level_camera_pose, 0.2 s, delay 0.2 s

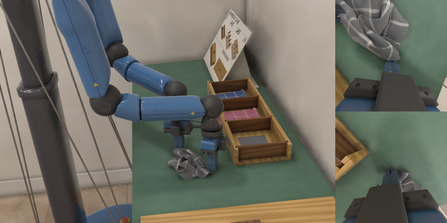R 93 812 1104, 0 100 0, -37 0 -93, 3. L -12 811 1222, 0 100 -1, -96 0 28, 2. Base. Camera 825, -3 47 88, 100 7 0
R523703526500600500463500407003 L497703556500600499404500528002 B500500500

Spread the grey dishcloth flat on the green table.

R523698526500600500463500407000 L497698556500600500404500528000
